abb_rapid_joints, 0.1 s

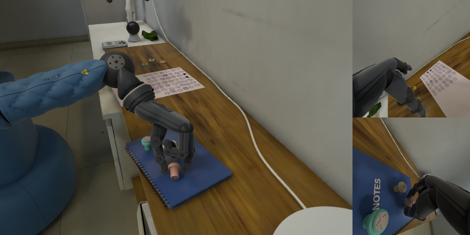R joints 23 32 -2 101 -14 -75 32, 572 -521 34, -12 -45 -88, 87 -47 12, 12, tips 16 25 124, 25 64 125, 6 44 74, -13 40 66. L joints 84 10 -58 114 28 -116 68, 597 10 277, 0 0 -100, -100 0 0, 96, tips 17 13 122, 29 -106 123, 6 -107 125, -18 -107 121. Torso joints 57. Camera 467 -859 380, 26 80 -55, 95 -32 -2
T_ROB_R: MoveAbsJ [23.0,32.0,-2.1,101.3,-13.8,-75.5,31.6], vmax, fine, tool0;
T_ROB_R: g_MoveTo 12.3;
T_ROB_R: Set_thumb [16.5,25.0,123.7];
T_ROB_R: Set_index [25.0,63.5,125.2];
T_ROB_R: Set_middle [5.6,43.9,74.2];
T_ROB_R: Set_ring [-13.1,40.2,65.9];
T_ROB_L: MoveAbsJ [84.4,9.9,-58.1,113.9,27.9,-115.7,68.0], vmax, fine, tool0;
T_ROB_L: g_MoveTo 96.0;
T_ROB_L: Set_thumb [16.9,12.7,122.0];
T_ROB_L: Set_index [29.1,-106.0,123.5];
T_ROB_L: Set_middle [5.6,-106.9,124.6];
T_ROB_L: Set_ring [-18.0,-107.0,121.0];
Set_torso [56.6];

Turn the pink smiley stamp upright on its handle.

T_ROB_R: MoveAbsJ [22.2,32.5,0.4,102.6,-9.4,-74.9,31.0], vmax, fine, tool0;
T_ROB_R: g_MoveTo 0.0;
T_ROB_R: Set_thumb [17.4,34.5,121.7];
T_ROB_R: Set_index [24.0,55.2,122.9];
T_ROB_R: Set_middle [5.6,43.9,71.7];
T_ROB_R: Set_ring [-13.1,40.2,63.4];
